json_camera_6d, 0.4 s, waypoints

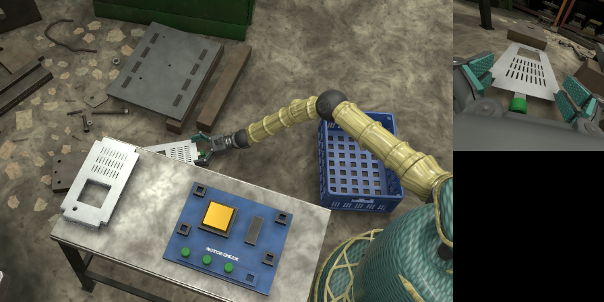R -146 1 2149, -97 23 10, -16 -87 46, 112. Base. Camera 1927, 2 -48 -88
{"arm": {"position": [-0.146, 0.001, 2.149], "rotation": [-0.199, -0.433, -0.879, -0.162, -0.871, 0.465], "gripper": 0.112}, "base": [0.000, 0.000, 0.000]}

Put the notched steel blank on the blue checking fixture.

{"arm": {"position": [-0.146, 0.001, 2.149], "rotation": [-0.198, -0.432, -0.880, -0.161, -0.871, 0.464], "gripper": 0.073}, "base": [0.000, 0.000, 0.000]}
